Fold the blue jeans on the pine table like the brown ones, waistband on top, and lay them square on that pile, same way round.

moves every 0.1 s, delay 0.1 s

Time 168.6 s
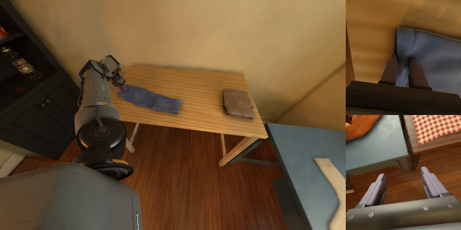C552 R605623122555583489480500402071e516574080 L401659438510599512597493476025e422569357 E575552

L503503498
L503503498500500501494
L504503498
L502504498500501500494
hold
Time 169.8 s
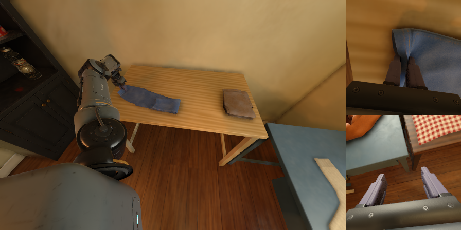C552 R605623122555583489480500402071e516574080 L402659438510599512597493476016e421568356 E575552

L501493499500501500500
L500486499500501500504
L500480500500501500500
L502478500
L504479499
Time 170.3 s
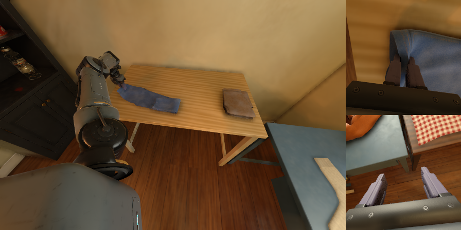C552 R605623122555583489480500402071e516574080 L402652438511599512596493474015e421563356 E575552

L505480498
L506479498
L508479499501500500500
L509480498
L509481497500500501500
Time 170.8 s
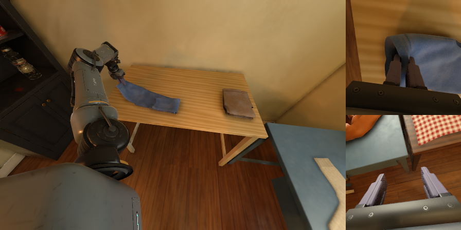C552 R605623122555583489480500402071e516574080 L406641437510599513596493474015e418555353 E575552

L510482497500500501500e497490496
L508486498501500501500
L506491499501500502500
L503495500
L501498500
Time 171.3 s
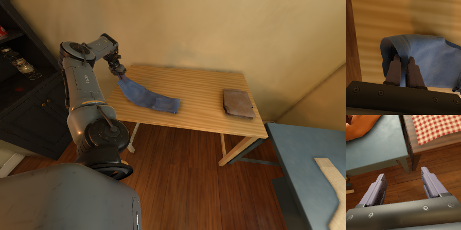C552 R605623122555583489480500402071e516574080 L410633436507599514597496474015e417550351 E575552

hold
hold
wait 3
L499501501
hold
hold
